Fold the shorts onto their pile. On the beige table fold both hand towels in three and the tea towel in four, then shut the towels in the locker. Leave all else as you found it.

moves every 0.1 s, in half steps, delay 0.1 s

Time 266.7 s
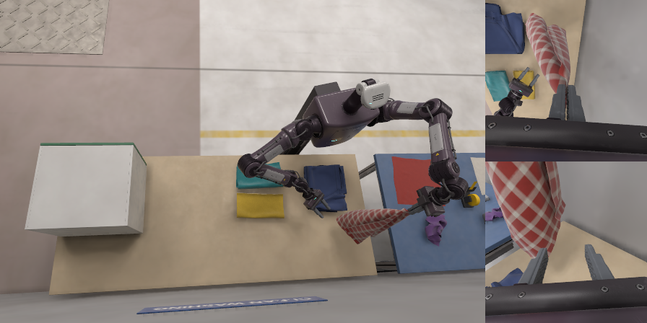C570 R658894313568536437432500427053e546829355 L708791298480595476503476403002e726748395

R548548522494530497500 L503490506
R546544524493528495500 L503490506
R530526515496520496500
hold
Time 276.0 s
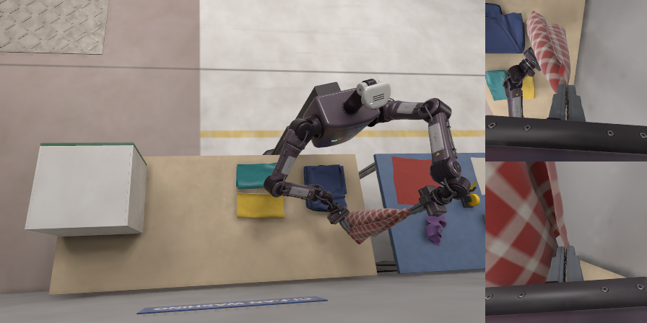C570 R690896289559521422420500439002e579850340 L708789298480595476503476403002e724748395

hold
hold
hold
hold
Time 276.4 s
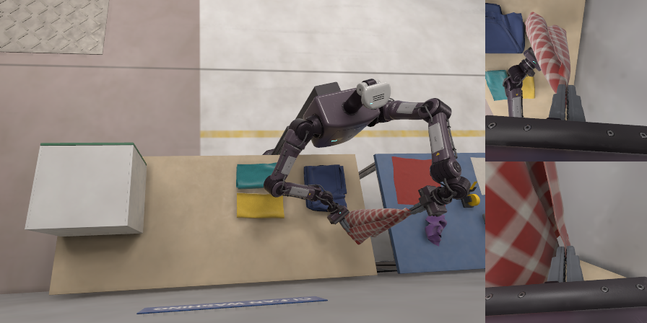C570 R690896289559521422420500439002e579850340 L708789298480595476503476403002e724748395

hold
hold
hold
hold
hold
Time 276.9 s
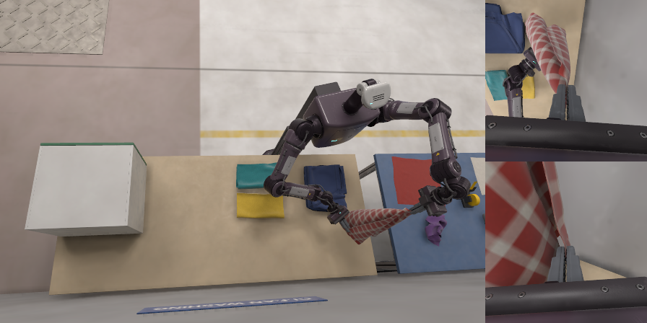C570 R690896289559521422420500439002e579850340 L708789298480595476503476403002e724748395

hold
hold
hold
hold
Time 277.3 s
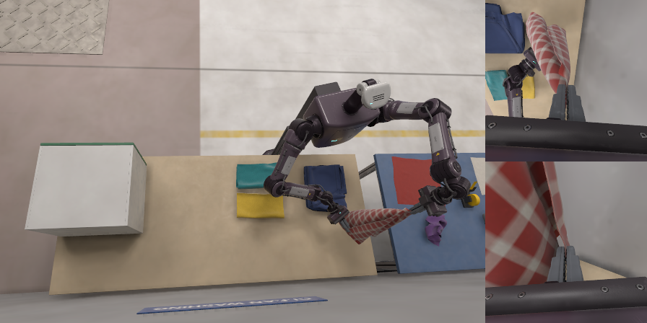C570 R690896289559521422420500439002e579850340 L708789298480595476503476403002e724748395

hold
R484490502505490508500e469466493 L513510513500500502500
R468484503509480513500e439440496 L528522521501498506500
R460480502511476515500 L532526525501496508500
R462478506513476515500 L532526525503498506500
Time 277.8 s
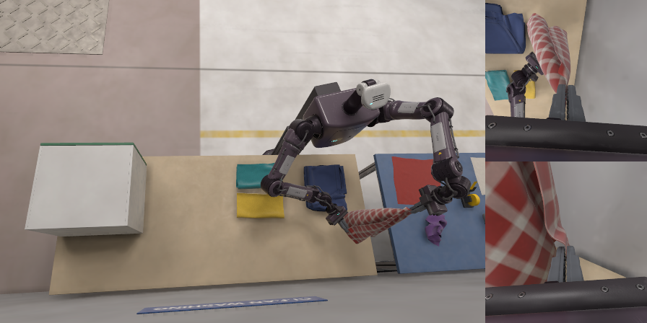C570 R686895289563526427425498434002e572844339 L711791300479595476505477403002e729748397

R462478506513476515500 L532526523503498506500e542514498
R462480504513476515500 L530528523503498506500e546520494
R464480501511476515500 L530530521503498506500e544522496
R464480503511474515500 L528530521503496506500e540520502
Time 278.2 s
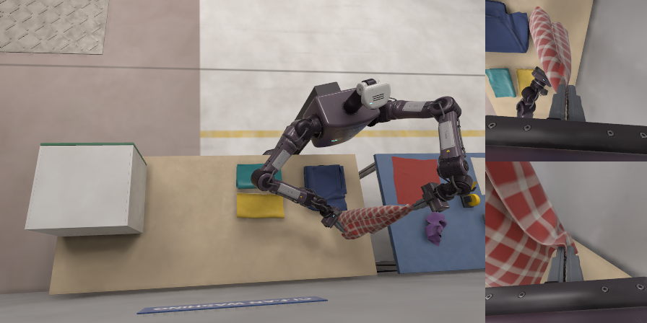C570 R678891290571540443438497421002e559831342 L718797304475594477508478403002e740750399

R464480503512476517500 L528526523503496506500e539518506
R464478505508476519500 L529526525503498506500
R466478505506476520500 L526528524503498506500
R466478503506478520500 L526528524503498506500
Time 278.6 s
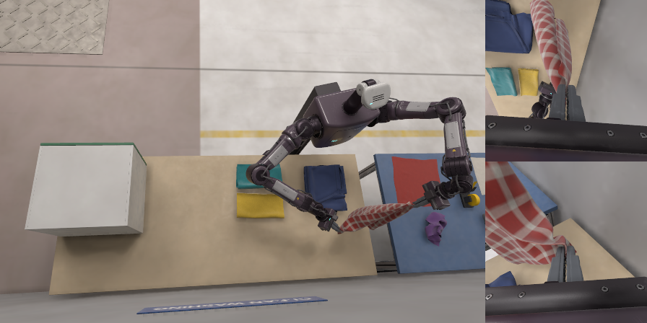C570 R670887290574553459454497411002e552822346 L724803308471593478511481403002e750754402

R466478503506478520500 L526528522503496506500
R466478503506476520500 L524530522503496506500
R468478505506476520500 L522530520503498506500
R472476507506476520500 L520530520501498506500
